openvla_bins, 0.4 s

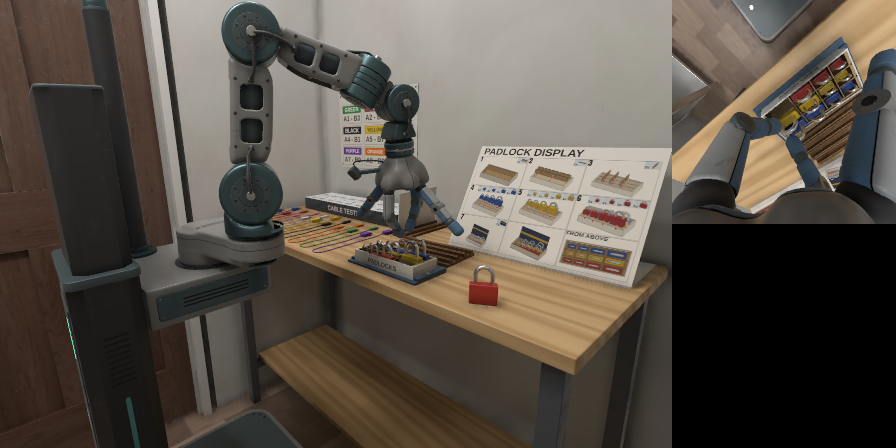R 150 8 832, 13 93 34, 69 -33 64, 15, tips 0 -17 157, 124 0 138, 0 17 158, -124 0 138. Base. Camera 1146, -4 -97 -24

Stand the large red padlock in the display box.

173 136 77 117 89 125 24 128 128 128 128 128 128 128 128 128 128 128 128 128 128 128
